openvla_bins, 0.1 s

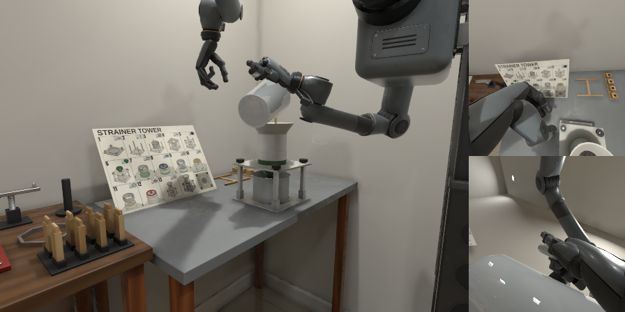R 31 -228 813, -92 26 31, -37 -84 -40, 0, tips 68 96 78, 25 44 62, 6 43 53, -14 42 48. L -52 -258 942, 54 81 22, 83 -48 -28, 26, tips 17 -25 123, 25 -67 125, 6 -68 124, -13 -40 66. Base. Camera 312, 0 -99 -15

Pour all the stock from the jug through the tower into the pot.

128 127 128 126 127 130 0 128 128 128 128 128 128 128 128 128 128 128 128 128 128 128 128 128 128 68 128 128 128 128 128 128 128 128 128 128 128 128 128 128 128
